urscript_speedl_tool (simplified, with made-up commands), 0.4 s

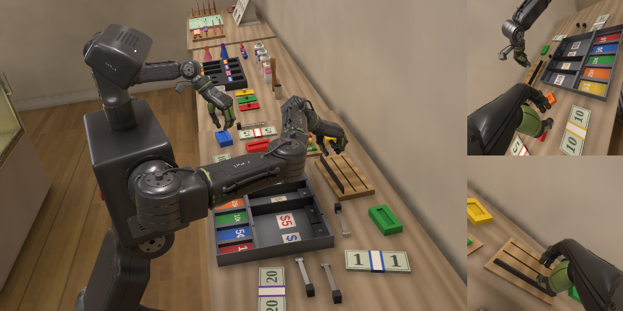R 232 729 1124, 10 100 1, 98 -10 18, 20, tips 15 29 124, 24 64 125, 6 64 125, -10 40 66, -21 39 60. L -123 665 1262, 0 100 -1, -87 0 49, 16, tips 15 -31 124, 24 -63 125, 6 -63 125, -10 -41 66, -21 -39 60. Base. Camera 847, -7 53 84, 99 12 0

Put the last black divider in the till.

right: speedl(in_tool([-0.001, -0.011, 0.060, 0.00, 0.00, 0.00]), a=5)
right: rq_move(202)
right: set_thumb([0.000, 0.000, 0.000])
right: set_index([0.000, 0.000, 0.000])
right: set_middle([0.000, 0.000, 0.000])
right: set_ring([0.000, 0.000, 0.000])
right: set_little([0.000, 0.000, 0.000])
left: speedl(in_tool([0.000, 0.000, 0.000, 0.00, 0.00, 0.00]), a=5)
left: rq_move(211)
left: set_thumb([0.000, 0.000, 0.000])
left: set_index([0.000, 0.000, 0.000])
left: set_middle([0.000, 0.000, 0.000])
left: set_ring([0.000, 0.000, 0.000])
left: set_little([0.000, 0.000, 0.000])
set_base([0.000, 0.000, 0.000])
